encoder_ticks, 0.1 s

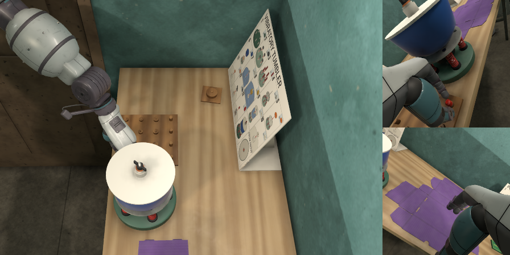R joints 54 42 -37 137 30 -105 55, 563 -149 207, 0 -1 -100, 100 0 0, 119, tips 21 -14 152, 30 130 154, 6 130 154. L joints 106 71 -115 105 93 -26 -21, 632 357 33, 1 1 -100, -68 74 0, 11, tips 21 -36 153, 23 -81 155, 8 -54 93. Torso joints 495. Base. Camera 756 -258 1098, 7 55 -83, 100 -8 3
2666,2522,1629,3611,2392,858,2671,119,21,-14,152,30,130,154,6,130,154,3250,2860,742,3241,3109,1754,1804,11,21,-36,153,23,-81,155,8,-54,93,495,0,0,2048

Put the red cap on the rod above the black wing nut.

2666,2522,1629,3611,2392,858,2671,119,21,-14,152,30,130,154,6,130,155,3250,2861,743,3242,3109,1753,1804,10,21,-38,153,23,-79,155,8,-54,93,495,0,0,2048
